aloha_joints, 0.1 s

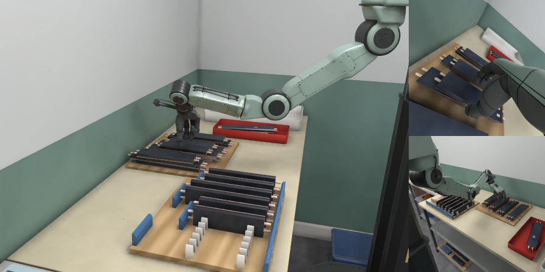R joints -9 47 55 -38 -108 97, 751 -19 910, 5 -1 -100, -14 -99 0, 75, tips 19 9 149, 31 103 150, 8 104 150, -13 49 79. Torso joints 631. Base. Camera 416 1432 1443, 16 -93 -33, -98 -18 2
[-0.162, 0.828, 0.966, -0.670, -1.891, 1.701, 0.65, 0.019, 0.009, 0.149, 0.031, 0.103, 0.150, 0.008, 0.104, 0.150, -0.013, 0.049, 0.079, 0.631, 0.000, 0.000, 0.000]

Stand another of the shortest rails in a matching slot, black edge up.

[-0.161, 0.821, 0.953, -0.665, -1.874, 1.714, 0.62, 0.020, 0.011, 0.149, 0.031, 0.100, 0.150, 0.008, 0.100, 0.150, -0.013, 0.049, 0.079, 0.631, 0.000, 0.000, 0.000]
